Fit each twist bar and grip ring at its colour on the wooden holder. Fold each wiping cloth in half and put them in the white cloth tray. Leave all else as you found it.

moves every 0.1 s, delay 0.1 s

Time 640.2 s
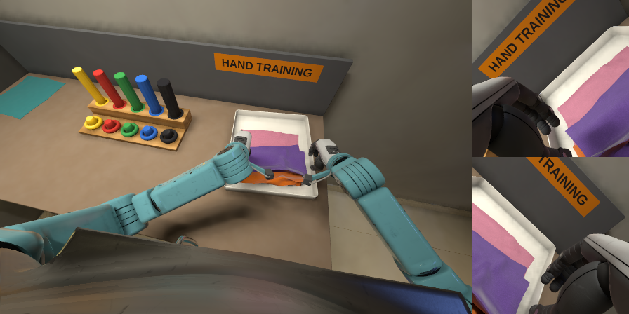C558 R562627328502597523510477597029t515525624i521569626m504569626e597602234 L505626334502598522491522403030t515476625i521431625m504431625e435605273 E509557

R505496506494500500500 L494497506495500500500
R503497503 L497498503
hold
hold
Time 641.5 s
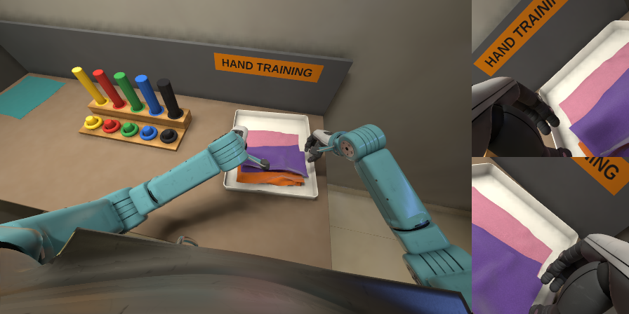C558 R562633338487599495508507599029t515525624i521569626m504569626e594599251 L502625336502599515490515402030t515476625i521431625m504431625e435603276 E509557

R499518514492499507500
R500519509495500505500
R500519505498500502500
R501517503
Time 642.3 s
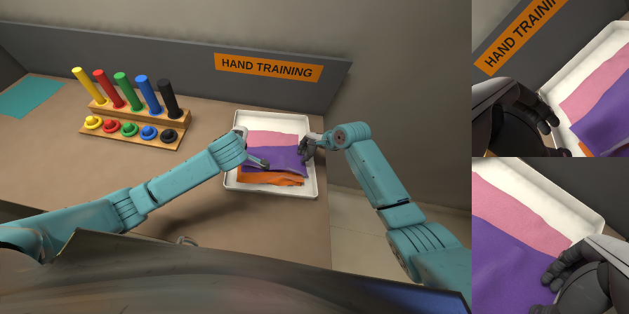C558 R561646345477596481505520598029t515525624i521569626m504569626e589597260 L502625336502599515490515402030t515476625i521431625m504431625e435603276 E509557

hold
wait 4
R500501500
hold
hold
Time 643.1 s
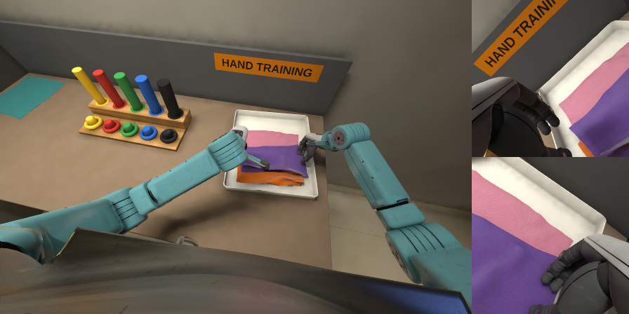C558 R561647345477596481505520598029t515525624i521569626m504569626e589597259 L502625336502599515490515402030t515476625i521431625m504431625e435603276 E509557

R499501499
hold
R500501500
hold
hold
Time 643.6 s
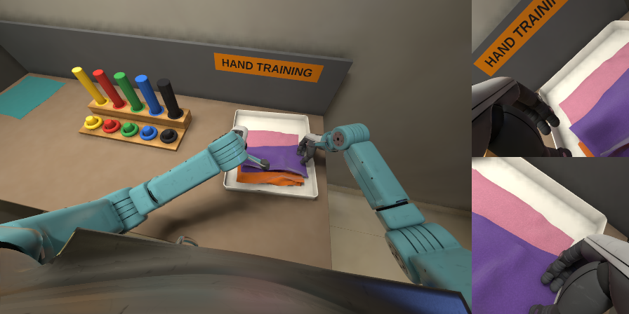C558 R561647345477596481505520598029t515525624i521569626m504569626e589598259 L502625336502599515490515402030t515476625i521431625m504431625e435603276 E509557

Rm500501499
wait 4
R500500502
R499501503m500500501
R499501504
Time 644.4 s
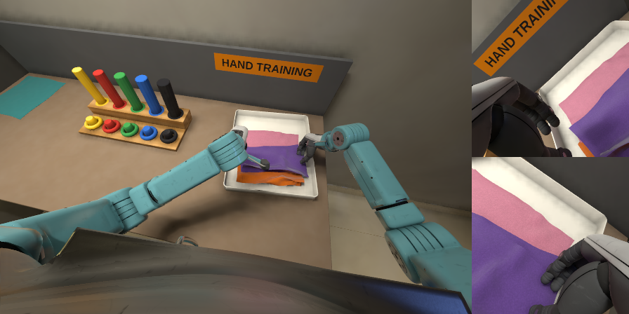C558 R561647345477596481505520598030t515525624i521569626m504570625e589598260 L502625336502599515490515402030t515476625i521431625m504431625e435603276 E509557

R500500505
R499500505
R499501504
R499501504
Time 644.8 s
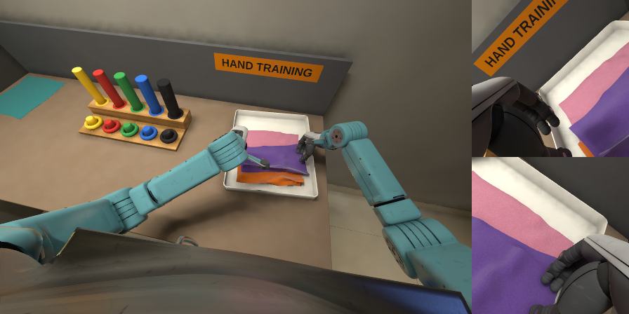C558 R561647347477596481505520598029t515525624i521569626m504569625e588597261 L502625336502599515490515402030t515476625i521431625m504431625e435603276 E509557

R499501504
hold
Ri500501499
Rm500503501
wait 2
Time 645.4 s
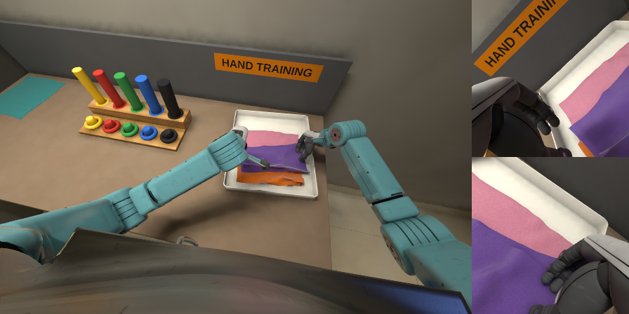C558 R561647348477596481505520598029t515525624i521569625m504568625e587597263 L502625336502599515490515402030t515476625i521431625m504431625e435603276 E509557

R501500500500500502500i500500501
R502500500500500505500m500504501
R503500501500500508500
R503499501500499510500
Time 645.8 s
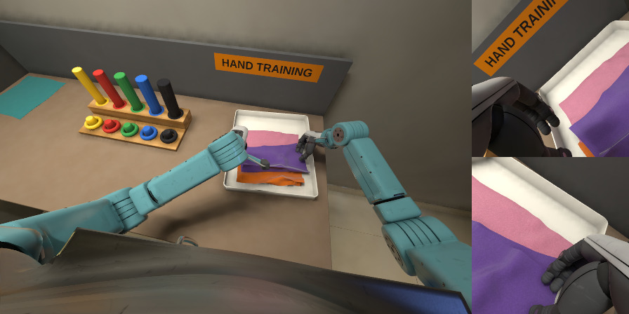C558 R561647348473594481504521598029t515525624i521570626m504569625e587596262 L502625336502599515490515402030t515476625i521431625m504431625e435603276 E509557

R504500500500499511500
R504500500500500511500
R503501500500500510500
R502501500500500508500
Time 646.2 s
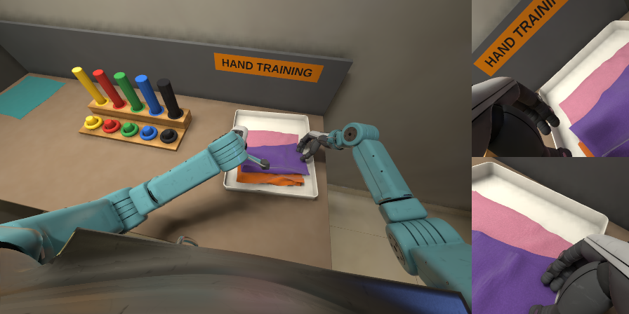C558 R562647348459589481500521598030t515525624i521569626m504570625e589596262 L502625336502599515490515402030t515476625i521431625m504431625e435603276 E509557

R502501500500500506500
R502501500500500505500
hold
Rm500502501
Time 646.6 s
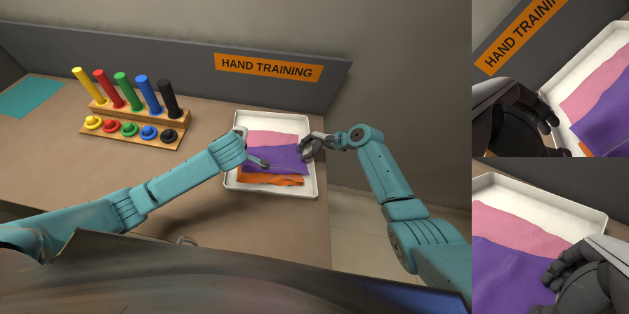C558 R562647348451585481498521598030t515525624i521569626m504570625e589596262 L502625336502599515490515402030t515476625i521431625m504431625e435603276 E509557

hold
hold
hold
hold
hold
Rm500501501
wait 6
Rm499501500
hold
R500501502
R500501503
R501501504
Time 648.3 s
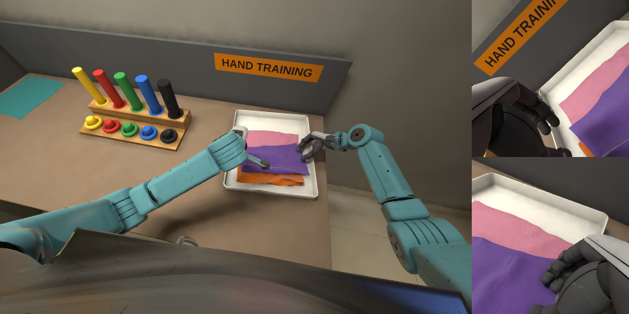C558 R562647348451585481498521598030t515525624i521569626m504569625e589596262 L502625336502599515490515402030t515476625i521431625m504431625e435603276 E509557

R500501504
R500501504m500503501
R500500504
R500500504m500504501
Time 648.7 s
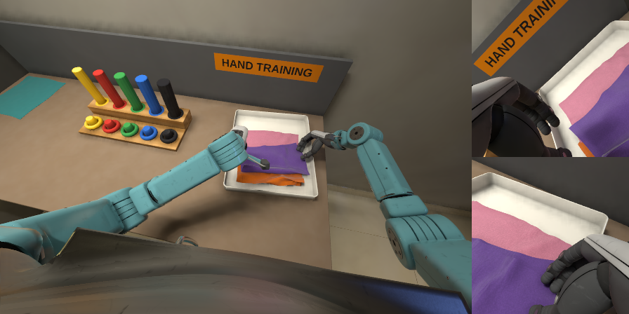C558 R562647350451585481498521598029t515525624i521569626m504567625e588595264 L502625336502599515490515402030t515476625i521431625m504431625e435603276 E509557

R500501503m500504501
Rm500504501
Rm500505501
hold
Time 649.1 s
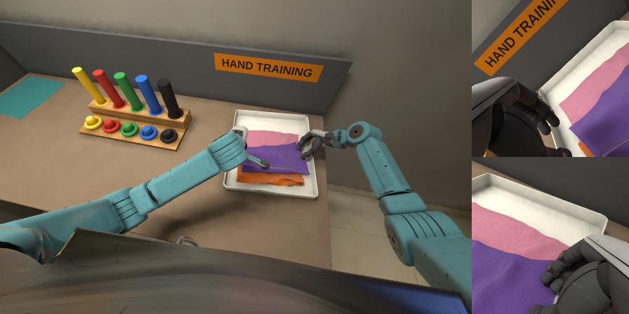C558 R562647351451585481498521598029t515525624i521569626m504568625e588594265 L502625336502599515490515402030t515476625i521431625m504431625e435603276 E509557

hold
Rm500504502
hold
Rm500504502
R500498500
R499493499
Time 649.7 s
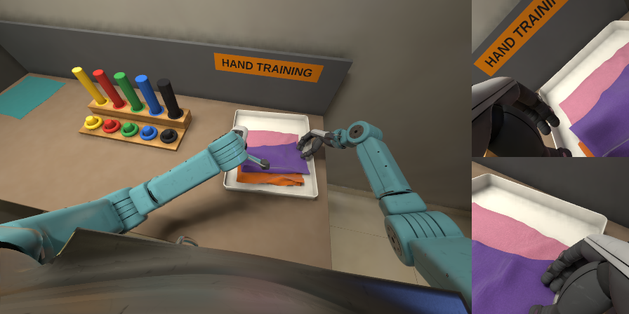C558 R563647351451585481498521598030t515525624i521569626m504569625e588594265 L502625336502599515490515402030t515476625i521431625m504431625e435603276 E509557

R499486498501500499500
R499481494502500496500m500499499
R500480489503501492500m500497499
R500482485505502488500m500497499
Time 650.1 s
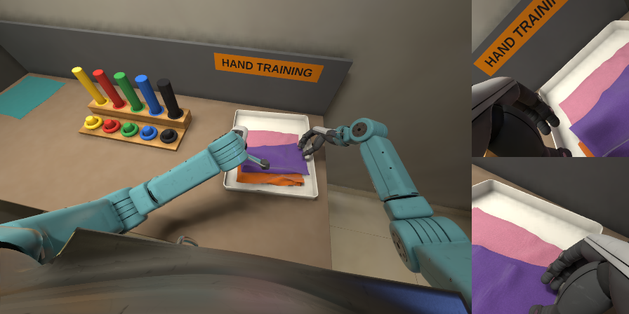C558 R562641349455588483499519598031t515525624i521569626m504572626e590595263 L502625336502599515490515402030t515476625i521431625m504431625e435603276 E509557

R499485483507502486500
R498486482507502485500
R498486482507502484500
R498485482507502484500
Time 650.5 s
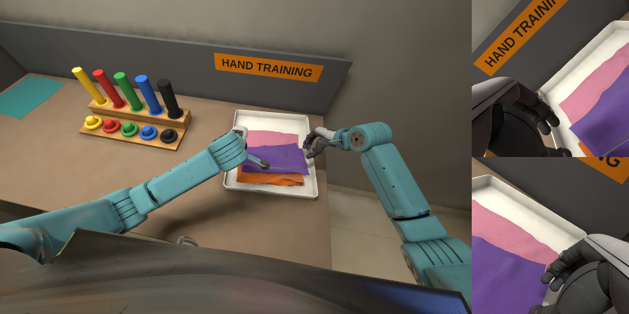C558 R563634342474596494506508600030t515525624i521569626m504570625e594598253 L502625336502599515490515402030t515476625i521431625m504431625e435603276 E509557

R499486483506502486500
R499488485506502487500
R499491488505501489500
R499493491503501492500
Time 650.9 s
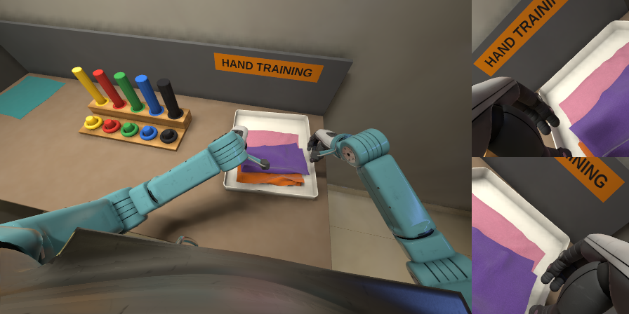C558 R563629336494600505509496599030t515525624i521569626m504570625e596600247 L502625336502599515490515402030t515476625i521431625m504431625e435603276 E509557

R499496494501501495500
hold
hold
hold
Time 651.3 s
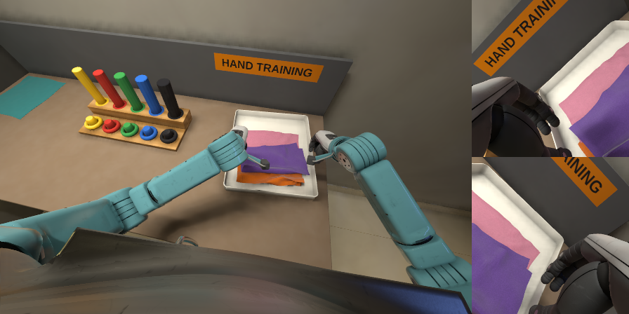C558 R563627334500600507510493599030t515525624i521569626m504570625e596600245 L502625336502599515490515402030t515476625i521431625m504431625e435603276 E509557

R498503505499499500500t500494500i500505500m500505500
R496506509497497500500t500489500i500511500m500511500
R494508514495496500500t500484500i500516500m500516500
R492510517493496500500t500484500i500515500m500515500
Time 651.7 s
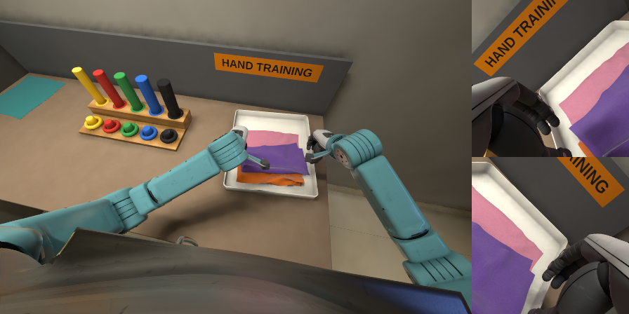C558 R563629336500600505508495600039t515520624i521574626m504574626e595600247 L502625336502599515490515402030t515476625i521431625m504431625e435603276 E509557

R492511519493496500500t500489500
R492512519493496501500
R491512519493496501500
R491512519494496500500
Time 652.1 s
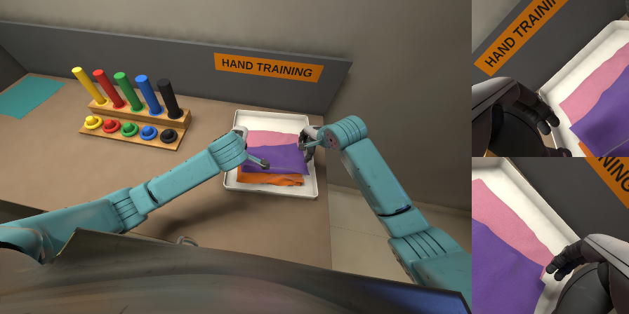C558 R559634344500600493501507600069t515505624i521589626m504589626e590598257 L502625336502599515490515402030t515476625i521431625m504431625e435603276 E509557

R493514517495496500500
R495516514496497500500
R498517510497499500500
R499516506
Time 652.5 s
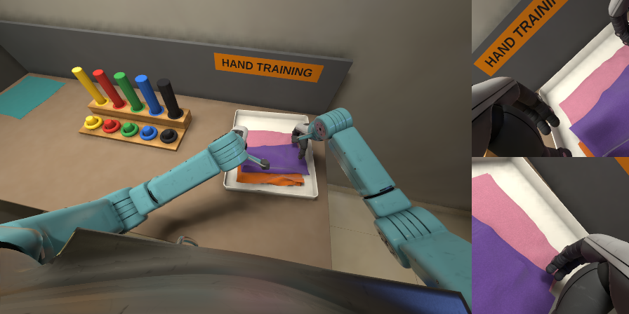C558 R556640350501599485496515599070t515504624i521589626m504589626e584595266 L502625336502599515490515402030t515476625i521431625m504431625e435603276 E509557

R501513503
R501510501
R500506501
hold
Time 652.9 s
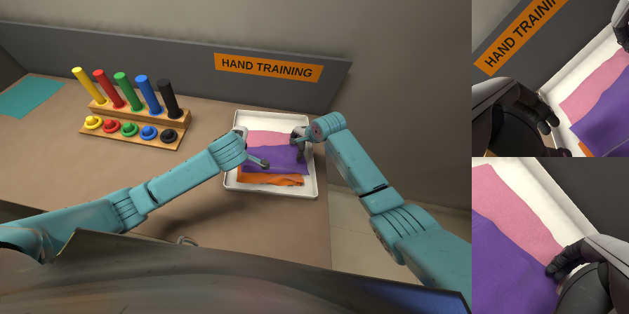C558 R556645351501599484497516599070t515504624i521589626m504589626e582595267 L502625336502599515490515402030t515476625i521431625m504431625e435603276 E509557

hold
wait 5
R500501499
hold
R500501500
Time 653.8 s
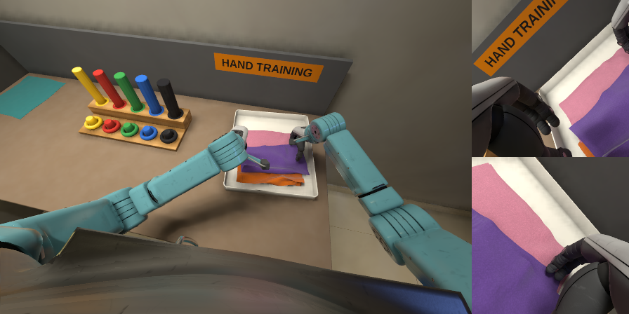C558 R556646351501599484497516599070t515504624i521589626m504589626e582595267 L502625336502599515490515402030t515476625i521431625m504431625e435603276 E509557

R500501500
R500501500
R500502500
hold
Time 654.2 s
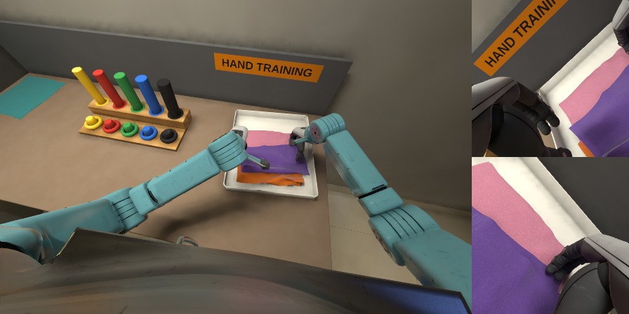C558 R556646351501599484497516599070t515504624i521589626m504589626e582596267 L502625336502599515490515402030t515476625i521431625m504431625e435603276 E509557

R500501500
hold
R500501500
hold
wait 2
